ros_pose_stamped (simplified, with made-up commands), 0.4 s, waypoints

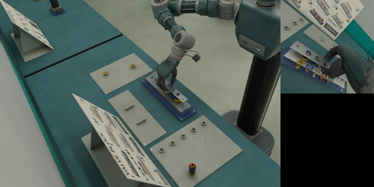R 454 -130 893, 1 -1 -100, 100 0 1, 25, tips 15 26 124, 24 66 125, 6 66 125, -10 42 56, -22 41 51. Base. Camera 957 577 1733, -31 -63 -71, -84 54 -11
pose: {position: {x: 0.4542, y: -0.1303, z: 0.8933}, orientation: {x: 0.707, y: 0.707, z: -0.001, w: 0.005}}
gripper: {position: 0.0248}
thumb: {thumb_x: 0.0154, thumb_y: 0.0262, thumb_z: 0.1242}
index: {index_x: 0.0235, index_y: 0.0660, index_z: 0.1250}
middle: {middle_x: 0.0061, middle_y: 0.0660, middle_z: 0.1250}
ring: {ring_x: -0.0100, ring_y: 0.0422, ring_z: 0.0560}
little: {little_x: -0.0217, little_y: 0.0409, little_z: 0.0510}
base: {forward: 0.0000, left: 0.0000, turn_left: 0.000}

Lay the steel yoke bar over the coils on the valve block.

pose: {position: {x: 0.4540, y: -0.1303, z: 0.8854}, orientation: {x: 0.707, y: 0.707, z: -0.003, w: 0.007}}
gripper: {position: 0.0103}
thumb: {thumb_x: 0.0171, thumb_y: 0.0463, thumb_z: 0.1182}
index: {index_x: 0.0224, index_y: 0.0578, index_z: 0.1233}
middle: {middle_x: 0.0061, middle_y: 0.0573, middle_z: 0.1220}
ring: {ring_x: -0.0100, ring_y: 0.0414, ring_z: 0.0568}
little: {little_x: -0.0209, little_y: 0.0400, little_z: 0.0518}
base: {forward: -0.0008, left: -0.0006, turn_left: -0.001}
